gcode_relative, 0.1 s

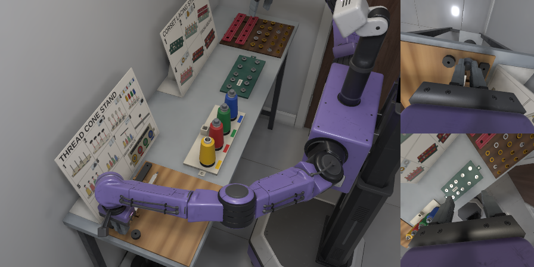R 446 -359 311, 15 -9 -99, -49 -87 0, 64. L 576 537 40, 0 0 -100, 100 -1 0, 17. Base. Camera 124 988 1131, 26 -61 -75, -92 -39 0

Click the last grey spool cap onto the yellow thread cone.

T2 G91 G1 X-5.3 Y-13.5 Z15.0 A0.2 B0.0 C-1.7 S10.9
